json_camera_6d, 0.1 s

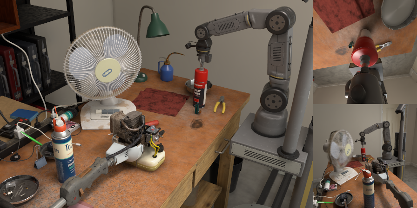R 220 -162 1735, -1 88 47, 51 -40 76, 40. Base. Camera 868, 1 -88 -47
{"arm": {"position": [0.220, -0.162, 1.735], "rotation": [-0.861, -0.252, 0.442, 0.509, -0.402, 0.761], "gripper": 0.040}, "base": [0.000, 0.000, 0.000]}

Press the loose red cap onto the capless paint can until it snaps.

{"arm": {"position": [0.198, -0.167, 1.722], "rotation": [-0.835, -0.311, 0.453, 0.544, -0.345, 0.765], "gripper": 0.040}, "base": [0.000, 0.000, 0.000]}
